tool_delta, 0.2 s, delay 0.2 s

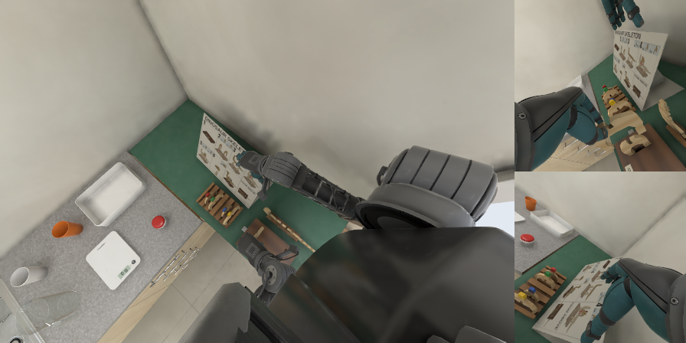R -24 640 206, 0 100 0, -77 0 64, 96, tips 15 -12 123, 21 106 124, 4 106 125, -13 107 122. L -20 725 -37, -4 100 -1, 78 2 -62, 0, tips 15 -37 124, 16 -56 125, 7 -45 65, -10 -42 57. Base. Camera 976, 0 95 31, 100 0 0

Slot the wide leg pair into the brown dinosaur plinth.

R500500500 L500594533500498499500t500492497i501508497m500500500r500501501 B500500500
